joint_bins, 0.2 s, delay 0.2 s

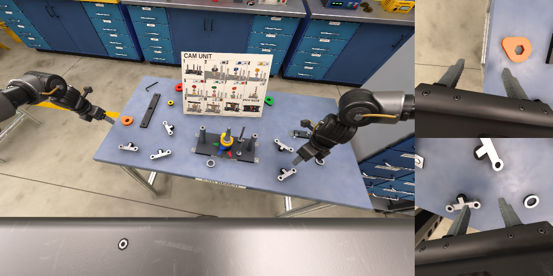R joints 95 56 -124 119 -61 -12 -63, 402 -381 928, 0 1 -100, 52 -86 0, 56. L joints 77 50 -100 59 -52 5 -96, 624 510 902, 26 -8 -96, -29 -96 0, 74. Torso joints 839. Base. Head 0 57. Camera 120 0 1522, 54 0 -84, 0 -100 0

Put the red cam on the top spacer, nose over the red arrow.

127 128 128 124 129 130 124 129 128 125 127 124 127 129 128 171 128 150 127 116 128 128
